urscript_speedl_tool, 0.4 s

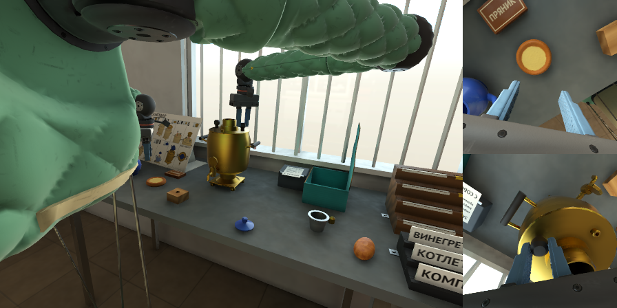R 52 153 961, -2 100 4, -91 -1 -40, 25. L -344 296 941, 1 100 -1, 24 -1 -97, 59. Base. Camera 437, 1 28 96, 100 -3 0

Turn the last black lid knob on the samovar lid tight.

speedl(in_tool([0.000, -0.001, 0.001, 0.10, -0.01, 2.03]), a=5) # right
rq_move(211) # right
speedl(in_tool([0.000, 0.000, 0.000, 0.00, 0.00, 0.00]), a=5) # left
rq_move(117) # left
set_base([0.000, 0.000, 0.000])
